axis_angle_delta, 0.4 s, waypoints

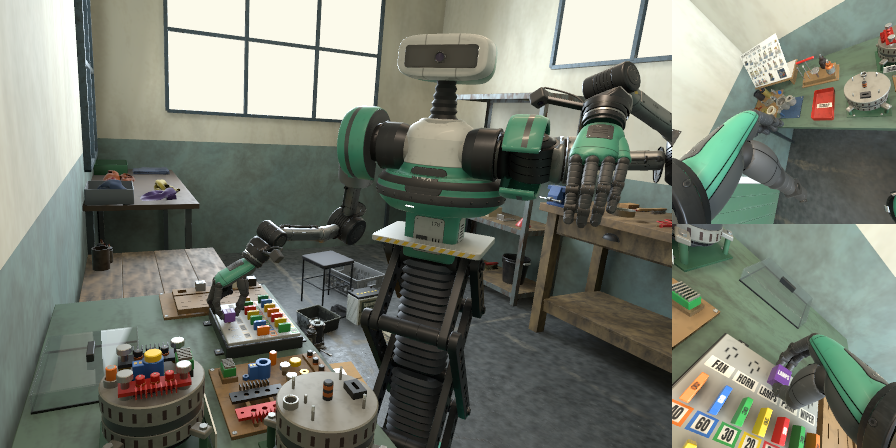R 339 -390 64, 3 -2 -100, 82 -58 3, 21, tips 14 29 124, 24 65 125, 5 65 125, -10 43 56, -22 42 51. L 378 331 439, 0 0 -100, -100 0 0, 96, tips 15 12 123, 21 -106 124, 4 -106 125, -13 -107 122, -28 -104 102. Base. Camera 1162 345 554, -86 -46 -22, -49 87 6

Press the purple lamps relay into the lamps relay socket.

right position: -0.1 0.0 -1.8; rotation: 0.40 0.89 -0.22 0.4; gripper: 0.6; thumb: 0.9 5.3 -3.5; index: -0.5 -3.0 -1.4; middle: 0.0 -2.9 -1.6; ring: 0.0 0.0 0.0; little: 0.0 0.0 0.0
left position: 0.1 -0.1 0.0; rotation: 0.79 0.60 -0.14 0.1
base: 0.0 0.0 0.0
